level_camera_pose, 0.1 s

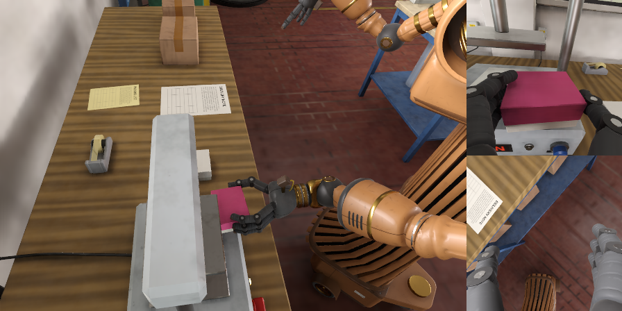R 277 542 1234, -40 91 10, 57 16 81, 126, tips 0 -75 145, 23 74 147, 0 74 147, -23 74 147. L 35 623 377, -98 15 -9, -9 0 100, 97, tips 0 58 145, 23 -45 147, 0 -57 146, -23 -57 146. Camera 807, 3 76 65, 100 -4 0
R569635559460591510557516581126t500500500i500500500m500500500r500500500 L509656344402515491491500600097t500500500i500500500m500500500r500500500

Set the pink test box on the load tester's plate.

L509656335402515487487500599082t500488501m500513500r500514501
